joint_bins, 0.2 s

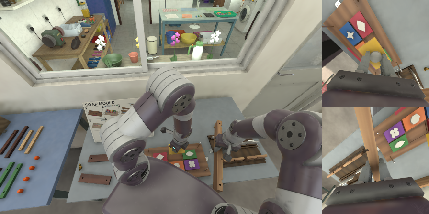R joints -12 5 37 111 0 27 0, 351 -127 189, -1 0 -100, -21 98 0, 24. L joints -29 7 37 126 -2 10 -71, 271 74 154, 0 0 -100, 98 -19 0, 33. Torso joints 824. Base. Camera 8 35 836, 55 30 -78, 47 -88 0

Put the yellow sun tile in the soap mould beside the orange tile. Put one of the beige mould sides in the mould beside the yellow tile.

128 130 130 127 128 124 127 37 127 135 133 124 126 120 130 62 128 128 128 128
